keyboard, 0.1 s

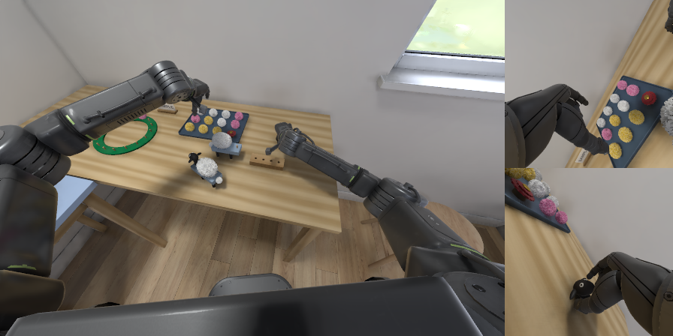R 117 491 543, 14 89 43, -20 -40 89, 26, tips 13 12 105, 13 66 106, 5 36 62, -8 34 56, -18 33 50. L -177 328 530, -23 91 35, -40 24 -88, 49, tips 12 3 105, 12 -81 106, 5 -36 62, -8 -34 56, -18 -33 50. Base. Camera 518, 0 79 61, 100 0 0

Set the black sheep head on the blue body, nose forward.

R> x7 thumb 0 2 0 index 0 -4 0 L> x1
